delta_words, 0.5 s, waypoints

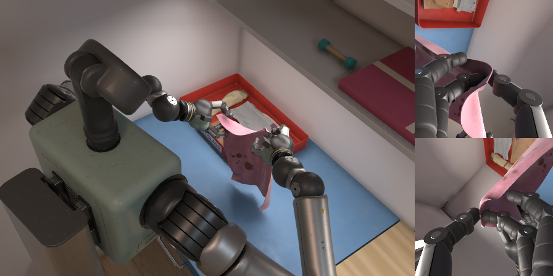R 190 984 940, -4 41 91, -61 71 -35, 0, tips 0 -13 146, 23 38 147, 0 5 142, -23 38 147. L 66 1042 1071, 77 52 37, 29 -80 53, 0, tips 0 11 145, 23 -30 147, 0 -4 139, -23 -30 147. Base. Camera 1349, 0 73 69, 100 -1 0

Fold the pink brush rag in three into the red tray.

R right 6 up 10 away 8 tipaway 3 ccw 1 tipright 8t500504499i500500500m500493496r500500500 L right 10 up 40 away 25 tipaway 10 cw 2 tipleft 3t500498499i500500500m500506497r500500500 B500500500
